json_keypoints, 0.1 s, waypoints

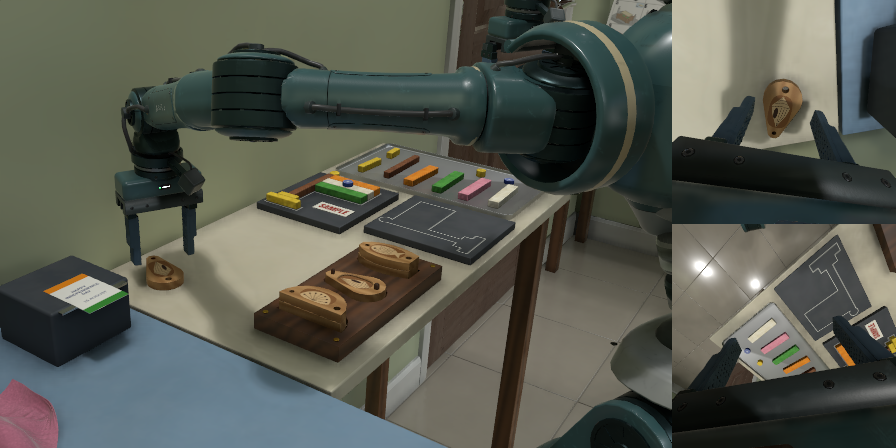R 412 -64 1060, 0 0 -100, 0 100 0, 110. L 478 517 873, 1 0 -100, 2 100 0, 67. Base. Camera -534 848 1384, 78 -48 -41, -51 -86 4
{"right": {"points": [411.9, -63.9, 1180.5, 411.9, -128.8, 1060.5, 412.0, 1.2, 1060.5]}, "left": {"points": [477.5, 517.7, 992.6, 478.8, 561.1, 872.5, 477.5, 473.8, 872.7]}, "base": [0.0, 0.0, 0.000]}

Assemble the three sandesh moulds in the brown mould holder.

{"right": {"points": [411.7, -63.8, 1180.5, 411.6, -128.8, 1060.5, 411.7, 1.2, 1060.6]}, "left": {"points": [480.2, 521.2, 985.2, 482.2, 564.5, 865.1, 479.5, 477.2, 865.3]}, "base": [0.3, -0.3, 0.000]}
